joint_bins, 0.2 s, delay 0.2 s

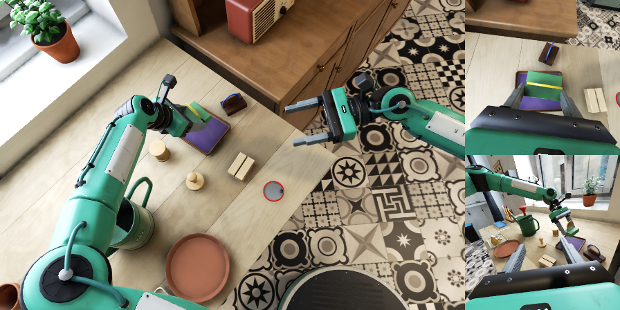R joints 69 -2 -71 75 -59 39 -57, 546 318 215, -21 96 -17, 98 22 1, 73. L joints -45 109 20 80 144 -46 116, 619 588 96, 44 -38 -81, -66 -76 0, 69. Torso joints 622. Camera 234 383 816, 36 11 -93, 9 -99 -8

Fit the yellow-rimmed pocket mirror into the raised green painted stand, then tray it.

128 128 128 128 128 128 128 168 122 128 131 127 131 131 124 116 128
